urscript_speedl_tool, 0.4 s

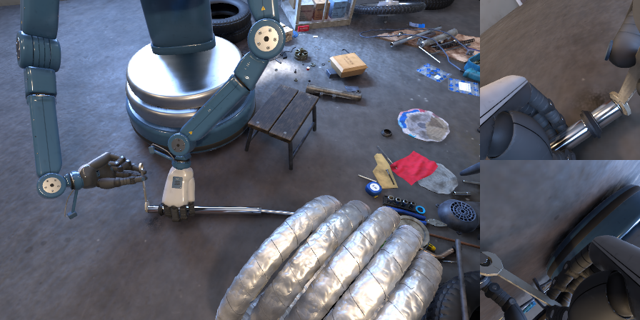R -386 851 643, 100 10 1, -5 42 91, 6, tips 21 51 177, 33 78 178, 9 79 178, -14 61 79, -31 59 72. L -271 981 578, -9 100 1, 7 0 100, 20, tips 21 -45 177, 30 -86 178, 6 -85 177, -18 -85 172, -39 -83 155. Camera 1002, -2 77 64, 100 3 0

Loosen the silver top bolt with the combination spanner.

speedl(in_tool([0.003, -0.038, -0.004, -0.01, -0.03, 0.27]), a=5) # right
rq_move(255) # right
set_thumb([0.000, 0.000, 0.000]) # right
set_index([0.000, 0.000, 0.000]) # right
set_middle([0.000, 0.000, 0.000]) # right
set_ring([0.000, 0.000, 0.000]) # right
set_little([0.000, 0.000, 0.000]) # right
speedl(in_tool([0.000, 0.000, 0.000, 0.00, 0.00, 0.00]), a=5) # left
rq_move(246) # left
set_thumb([-0.002, 0.001, -0.002]) # left
set_index([-0.001, 0.000, -0.003]) # left
set_middle([0.000, 0.000, 0.000]) # left
set_ring([-0.001, 0.003, 0.000]) # left
set_little([0.000, 0.000, 0.000]) # left
